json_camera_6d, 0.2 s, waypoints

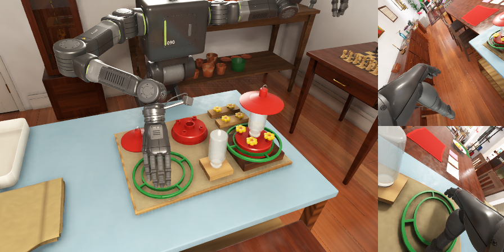R -75 120 758, 0 80 60, 16 59 -79, 96, tips 15 -29 114, 21 122 114, 4 123 115, -13 124 111, -29 119 90. L 505 -439 950, -1 79 61, -43 -56 71, 96, tips 15 12 123, 21 -106 124, 4 -106 125, -13 -107 122, -28 -104 102. Base. Camera 1405, 1 -79 -61
{"right": {"position": [-0.075, 0.120, 0.758], "rotation": [0.988, -0.091, 0.127, 0.156, 0.591, -0.791], "gripper": 0.096, "thumb": [0.015, -0.029, 0.114], "index": [0.021, 0.122, 0.114], "middle": [0.004, 0.123, 0.115], "ring": [-0.013, 0.124, 0.111], "little": [-0.029, 0.119, 0.090]}, "left": {"position": [0.505, -0.439, 0.950], "rotation": [-0.901, 0.255, -0.350, -0.433, -0.556, 0.709], "gripper": 0.096, "thumb": [0.015, 0.012, 0.123], "index": [0.021, -0.106, 0.124], "middle": [0.004, -0.106, 0.125], "ring": [-0.013, -0.107, 0.122], "little": [-0.028, -0.104, 0.102]}, "base": [0.000, 0.000, 0.000]}

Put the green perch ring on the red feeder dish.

{"right": {"position": [-0.075, 0.136, 0.771], "rotation": [0.988, -0.092, 0.125, 0.155, 0.588, -0.793], "gripper": 0.096, "thumb": [0.015, -0.029, 0.113], "index": [0.021, 0.122, 0.114], "middle": [0.004, 0.123, 0.115], "ring": [-0.013, 0.124, 0.111], "little": [-0.029, 0.120, 0.090]}, "left": {"position": [0.504, -0.439, 0.950], "rotation": [-0.901, 0.255, -0.350, -0.433, -0.556, 0.709], "gripper": 0.096, "thumb": [0.015, 0.012, 0.123], "index": [0.021, -0.106, 0.124], "middle": [0.004, -0.106, 0.125], "ring": [-0.013, -0.107, 0.122], "little": [-0.028, -0.104, 0.102]}, "base": [0.000, 0.000, 0.000]}
